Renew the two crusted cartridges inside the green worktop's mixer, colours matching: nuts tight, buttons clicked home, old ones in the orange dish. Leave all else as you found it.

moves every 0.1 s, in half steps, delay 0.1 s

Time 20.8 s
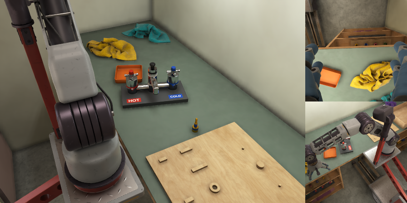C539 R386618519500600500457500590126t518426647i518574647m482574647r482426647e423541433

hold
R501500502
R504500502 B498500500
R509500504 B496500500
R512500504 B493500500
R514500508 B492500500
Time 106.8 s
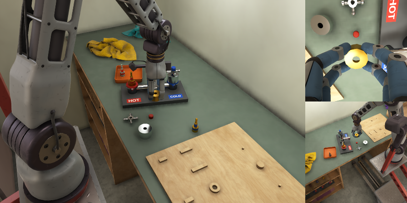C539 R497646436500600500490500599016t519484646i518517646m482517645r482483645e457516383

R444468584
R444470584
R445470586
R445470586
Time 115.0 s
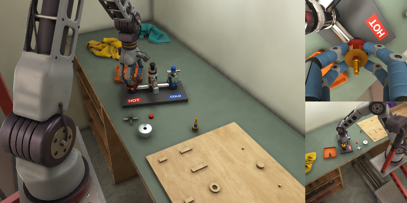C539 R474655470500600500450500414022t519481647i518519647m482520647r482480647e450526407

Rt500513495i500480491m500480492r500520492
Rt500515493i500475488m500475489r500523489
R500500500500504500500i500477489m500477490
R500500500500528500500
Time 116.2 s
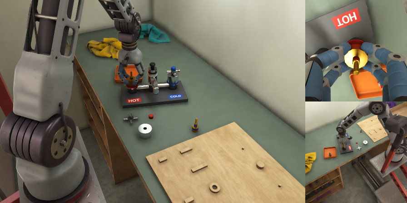C539 R474655470500600500407500536016t519484646i518516646m482517646r482482646e450527407

R502498499500616500500
R502498499500614500500t499519490
R500498500499614498500
R500498500499616498500
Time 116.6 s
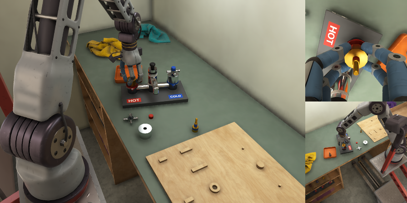C539 R474655470500600500454500589016t519485646i518516646m482517646r482483646e450526407

R502498499500616500500
R502498499500616500500
R502496499500616500500
R502496499499614498500
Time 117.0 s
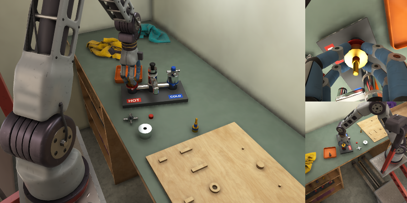C539 R474655470500600500536500593016t519484645i518516646m482517646r482483646e450526407

R502498499499614498500
R502496499500616500500
R502496499500616500500
R502496499500616500500
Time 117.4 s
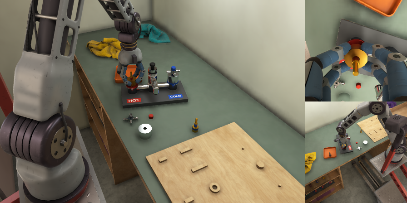C539 R474655471500600500593500536016t519484645i518516646m482517646r482482646e450527407

R500496500500614500500
R500496500500614500500
R500496500500616500500
R500496500500616500500
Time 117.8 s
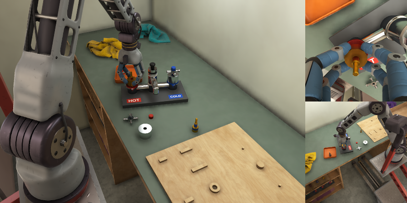C539 R474655470500600500585500447016t519484645i518516646m482517646r482482646e450527407

R500496500499616498500
R500496500499614498500
R500496500500612500500t499515494i501476489m501477490r501523490
R500496500500598500500t500505498i500491497m500492497r500508497
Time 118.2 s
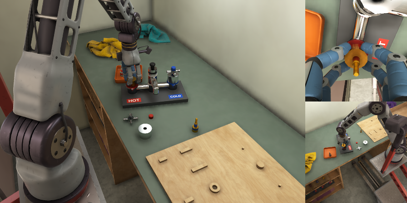C539 R474655470500600500528500404016t519484645i518516646m482517646r482482646e450527407

R500496500500578500500t500499500i500500501m500500501r500499500
R500498500500544500500i500501500m500501500
R500500500500516500500
Rt500500499i500500499m500500499r500500499
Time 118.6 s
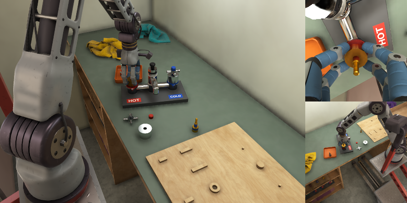C539 R474655470500600500482500402020t520482646i518518647m482520647r482480646e450527407

R500500500500496500500t500498500i500502499m500501499r500498500
R500500500500472500500t499493500i500507499m500505499r500494500
R500500500500442500500t499492501i500508500m500506500r500493501
R500500500500414500500t499495501i500506500m500506500r500496500
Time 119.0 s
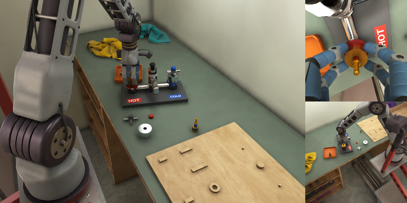C539 R474655470500600500495500400029t519478646i518523646m482523646r482477646e450527407

R500500500500394500500i500502500m500502500r500499500
R500500500501386502500
R499500498501386502500i500499500m500499500
R500500500500386500500m500499501
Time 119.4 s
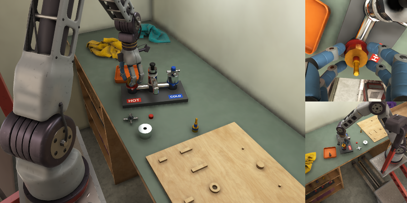C539 R474655470500600500565500424036t518474647i518526646m482526646r482474646e450527407

R500500500500384500500
R500500500500384500500
R502500499500386500500
R500500500500386500500
